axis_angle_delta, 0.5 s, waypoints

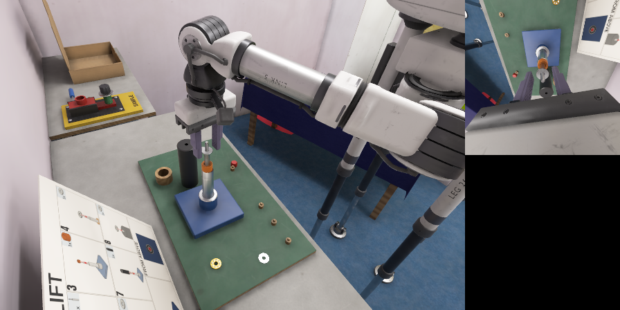R 723 -192 230, 0 -1 -100, 100 8 0, 38. Base. Camera 939 193 606, -44 -60 -67, -83 56 4

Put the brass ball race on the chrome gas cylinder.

position: 0.4 1.0 4.8
base: 0.0 0.0 0.0
